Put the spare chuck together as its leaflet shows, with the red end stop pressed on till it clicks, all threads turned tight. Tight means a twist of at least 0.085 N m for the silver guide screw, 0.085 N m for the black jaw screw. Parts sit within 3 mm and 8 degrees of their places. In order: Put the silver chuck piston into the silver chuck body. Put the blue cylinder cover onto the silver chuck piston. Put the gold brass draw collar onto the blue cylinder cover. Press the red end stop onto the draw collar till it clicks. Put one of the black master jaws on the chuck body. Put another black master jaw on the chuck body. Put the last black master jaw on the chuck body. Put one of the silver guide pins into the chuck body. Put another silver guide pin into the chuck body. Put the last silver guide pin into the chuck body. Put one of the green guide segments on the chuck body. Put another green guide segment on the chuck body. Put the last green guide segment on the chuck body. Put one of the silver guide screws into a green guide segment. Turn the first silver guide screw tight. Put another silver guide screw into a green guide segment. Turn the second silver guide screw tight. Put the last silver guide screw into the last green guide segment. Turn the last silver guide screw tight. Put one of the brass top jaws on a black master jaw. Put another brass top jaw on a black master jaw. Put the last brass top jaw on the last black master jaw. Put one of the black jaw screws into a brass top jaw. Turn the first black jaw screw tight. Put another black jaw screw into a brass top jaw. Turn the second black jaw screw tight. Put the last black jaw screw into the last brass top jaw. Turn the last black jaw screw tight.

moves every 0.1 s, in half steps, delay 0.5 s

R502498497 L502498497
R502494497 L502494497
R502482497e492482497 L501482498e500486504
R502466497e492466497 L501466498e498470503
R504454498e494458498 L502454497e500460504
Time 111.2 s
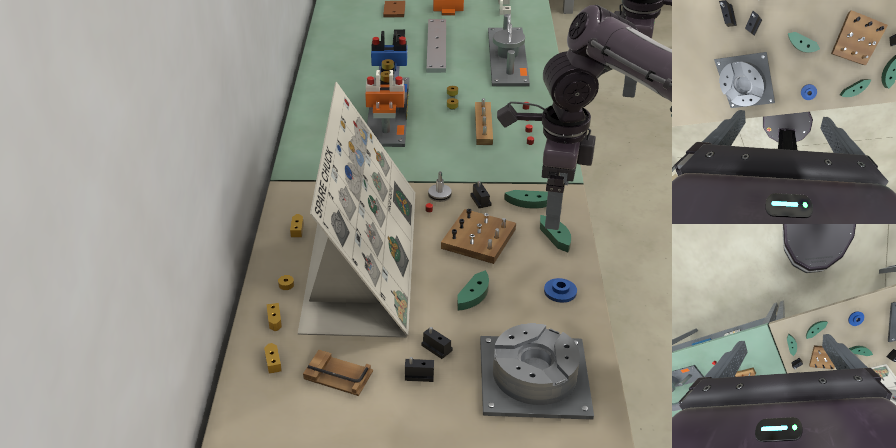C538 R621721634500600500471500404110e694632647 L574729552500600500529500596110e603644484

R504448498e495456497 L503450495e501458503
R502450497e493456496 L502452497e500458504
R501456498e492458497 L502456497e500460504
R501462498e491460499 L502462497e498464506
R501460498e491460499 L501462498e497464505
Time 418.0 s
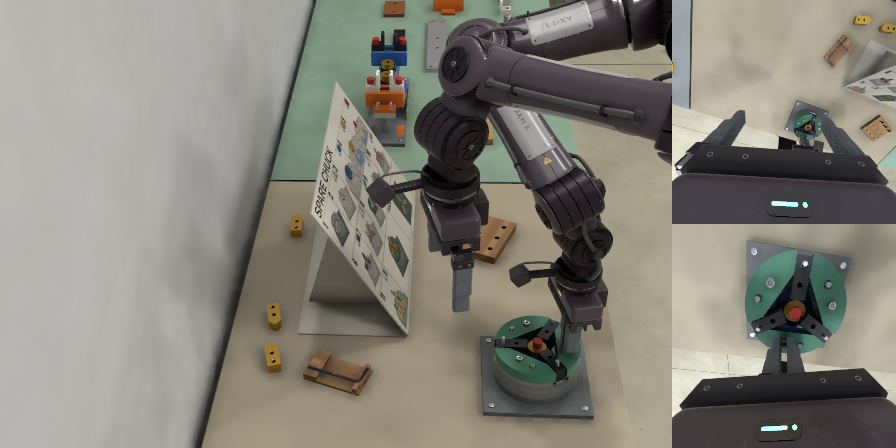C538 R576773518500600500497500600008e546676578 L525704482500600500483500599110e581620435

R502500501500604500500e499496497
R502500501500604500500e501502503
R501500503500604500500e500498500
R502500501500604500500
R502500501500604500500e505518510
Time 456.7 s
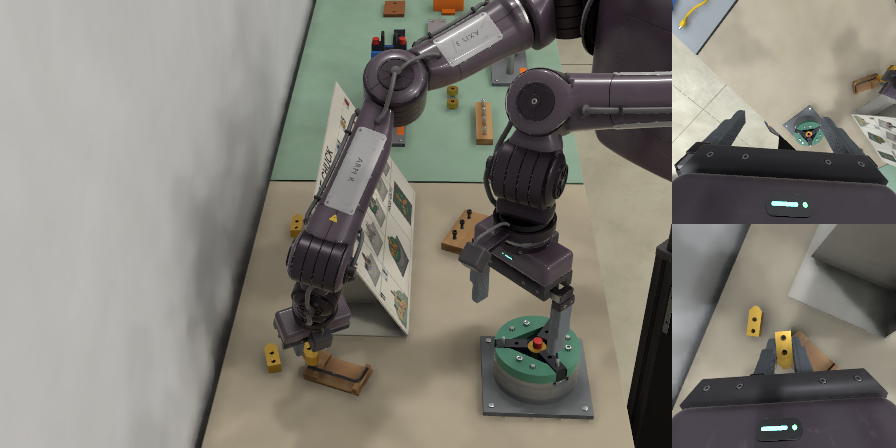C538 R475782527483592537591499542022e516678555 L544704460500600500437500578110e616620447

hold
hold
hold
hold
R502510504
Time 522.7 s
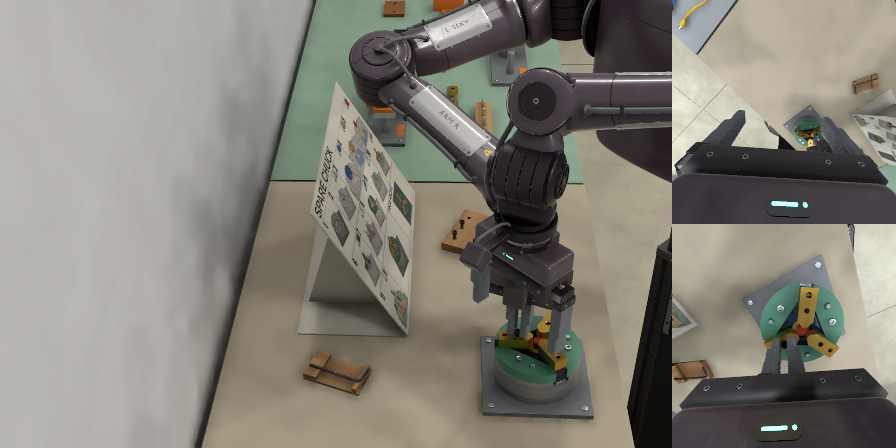C538 R557768522500600500585500448010e509676571 L544704460500600500437500578110e616620447

R503498502500398500500e498476489
R502500501500396500500
R502498501500396500500
R502498501500396500500e498474489
R502498501500396500500
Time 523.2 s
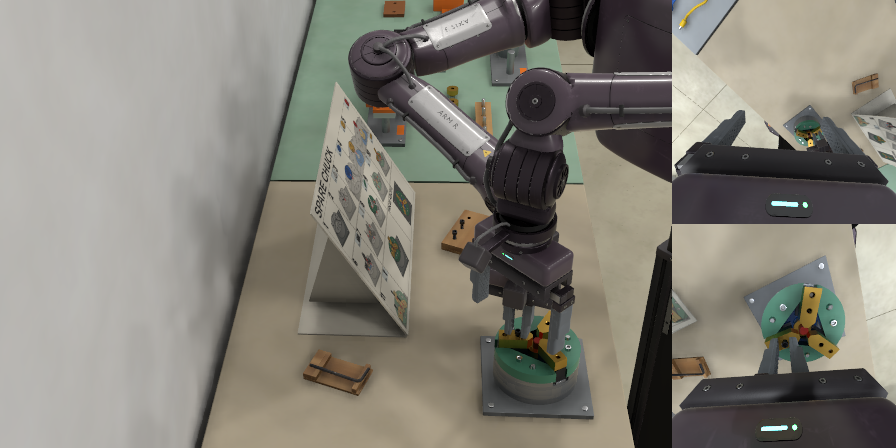C538 R557768522500600500597500477015e509674570 L544704460500600500437500578110e616620447

R502498501500396500500
R503498502498396499500
R503500502500396500500e502474485
R502500501499396502500
R500498500500396500500
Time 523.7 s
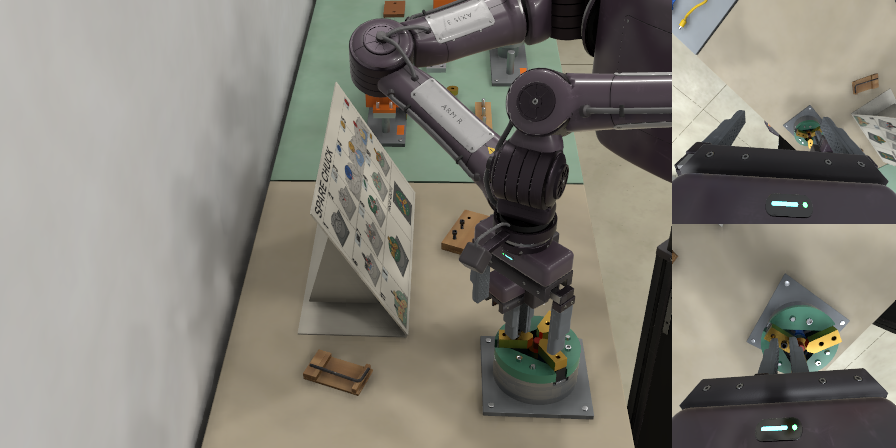C538 R557768522500600501572500570015e508667567 L544704460500600500437500578110e616620447

R502498501500396500500e504472486
R502498501500396500500
R502498501500396500500
R502500501500396500500
R502498501500398500500e509472482
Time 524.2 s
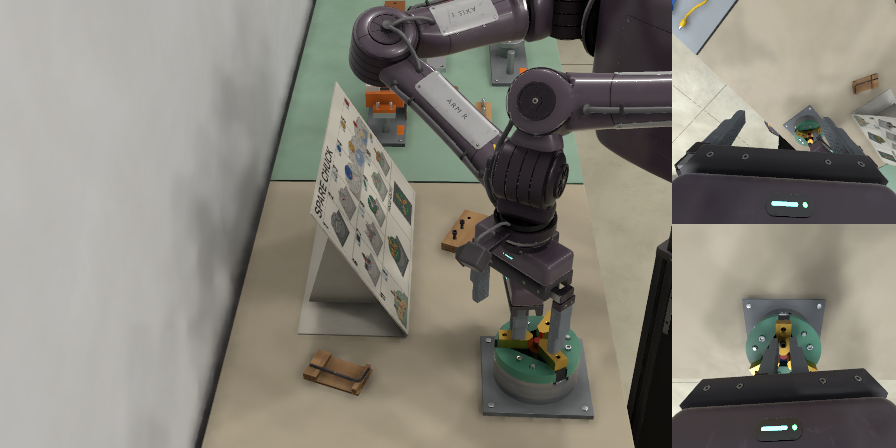C538 R557768522500600500479500598015e509661563 L544704460500600500437500578110e616620447

R503498502500396500500e502490497
R502498501498396499500
R502498501500396500500e499496502
R502498501500396500500e501500498
R503500502500396500500e498504503
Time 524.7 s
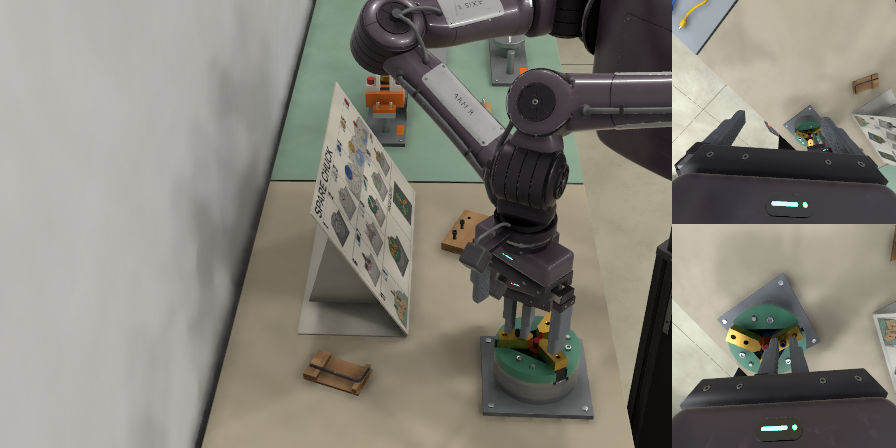C538 R557768522500600500406500535015e511654558 L544704460500600500437500578110e616620447

R502498501500396500500e499500502
R502498501500396500500
R502500501500396500500e499500502
R501500503500402500485
R501500503500440500500
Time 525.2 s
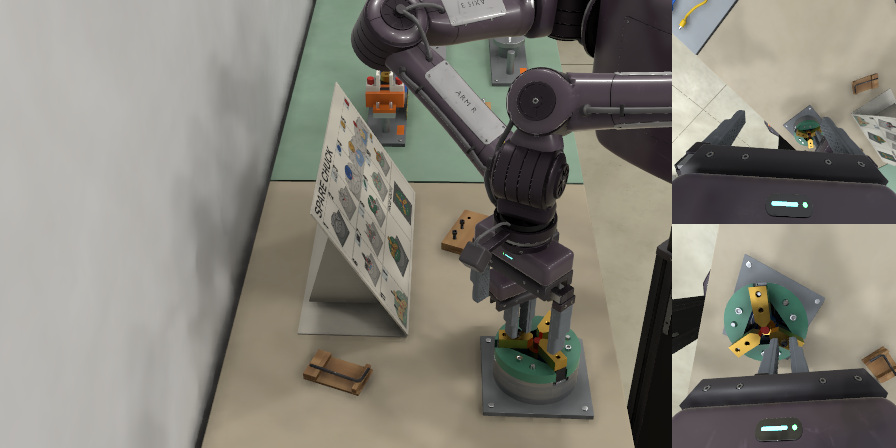C538 R557767522500600500421500439015e511653559 L544704460500600500437500578110e616620447

R502498501500478500500
hold
hold
R502498501500500500500
hold
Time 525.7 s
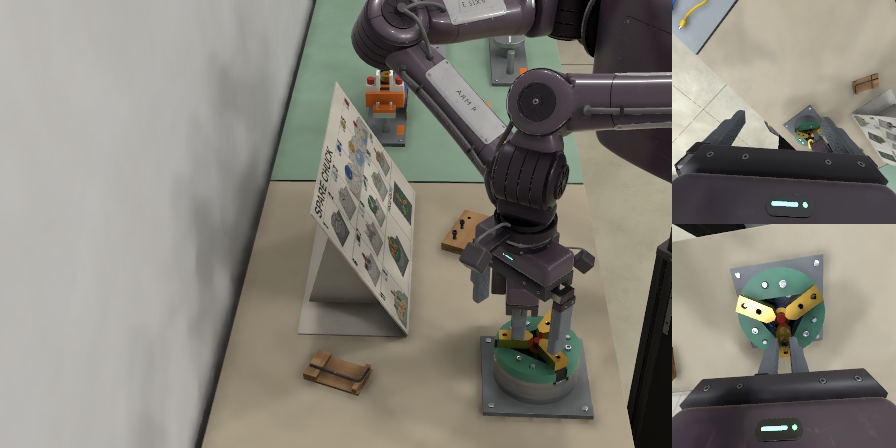C538 R557768522500600500492500400015e511652558 L544704460500600500437500578110e616620447

hold
R502498501500544500500
R502498501500588500500
R502498504500602500500
R501498503499602502500
R502498501499602502500
R502498501500602500500
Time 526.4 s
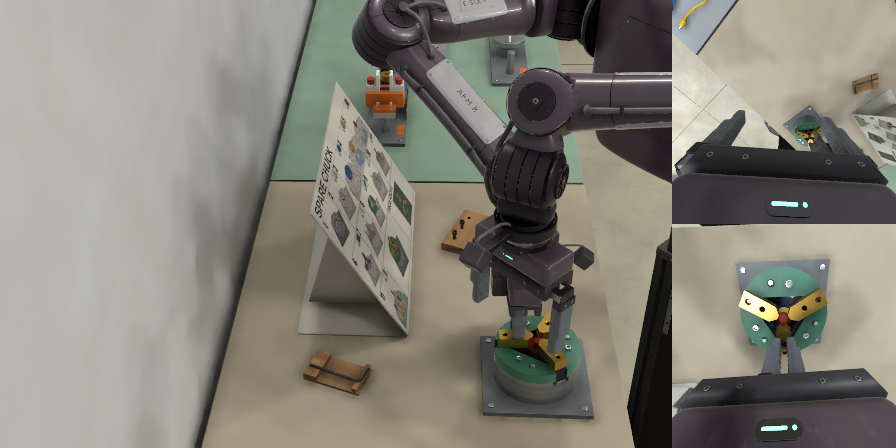C538 R557768521500600500492500400009e512652558 L544704460500600500437500578110e616620447

R502498501500602500500
R502498501500604500500e497520512
R502498501500602500500
R502498501500602500500
R502498501499602502500
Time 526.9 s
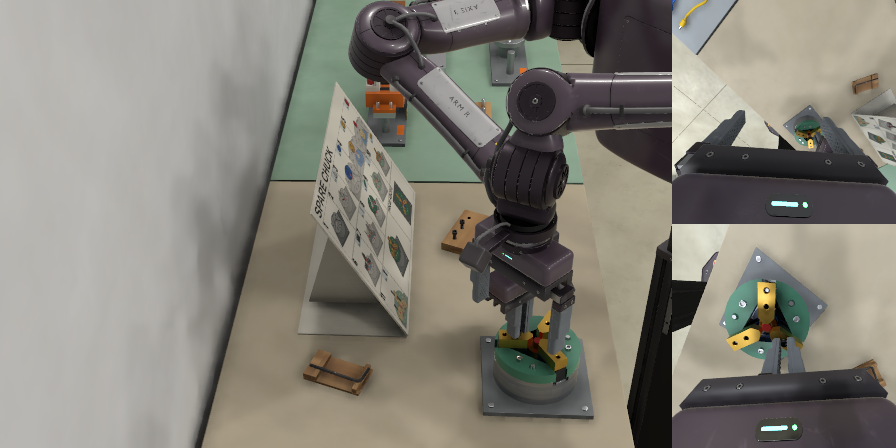C538 R557768522500600500409500460009e509661563 L544704460500600500437500578110e616620447

R502498501499602502500
R502498501500604500500e500514507
R502498501500602500500
R502498501500602500500
R501498503500602500500e502504501
